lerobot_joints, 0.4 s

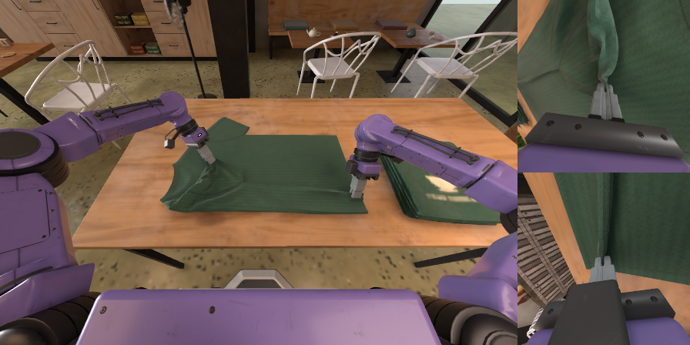R joints 97 64 75 101 -22 -132 -5, 404 -326 29, -49 0 -87, 87 0 -49, 4. L joints 108 37 55 74 -11 -93 13, 544 183 39, -29 -40 -87, 51 70 -50, 2. Torso joints 636. Base. Head 0 54. Camera 123 0 542, 58 0 -81, 0 -100 0
{"right_j1.pos": 97.4, "right_j2.pos": 64.4, "right_j3.pos": 74.6, "right_j4.pos": 100.6, "right_j5.pos": -22.3, "right_j6.pos": -132.5, "right_j7.pos": -4.9, "right_grip.pos": 4, "left_j1.pos": 108.2, "left_j2.pos": 36.8, "left_j3.pos": 55.1, "left_j4.pos": 74.0, "left_j5.pos": -10.6, "left_j6.pos": -92.7, "left_j7.pos": 12.7, "left_grip.pos": 3, "t1.pos": 635.8, "forward.pos": 0.0, "left.pos": 0.0, "turn_left.pos": 0.0, "pan.pos": 0.0, "tilt.pos": 54.4}

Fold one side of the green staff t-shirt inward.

{"right_j1.pos": 98.1, "right_j2.pos": 65.4, "right_j3.pos": 74.3, "right_j4.pos": 102.1, "right_j5.pos": -22.0, "right_j6.pos": -132.6, "right_j7.pos": -4.2, "right_grip.pos": 38, "left_j1.pos": 107.9, "left_j2.pos": 36.2, "left_j3.pos": 55.0, "left_j4.pos": 73.9, "left_j5.pos": -10.5, "left_j6.pos": -92.2, "left_j7.pos": 12.6, "left_grip.pos": 34, "t1.pos": 635.8, "forward.pos": 0.1, "left.pos": 0.0, "turn_left.pos": 0.0, "pan.pos": -0.1, "tilt.pos": 54.3}
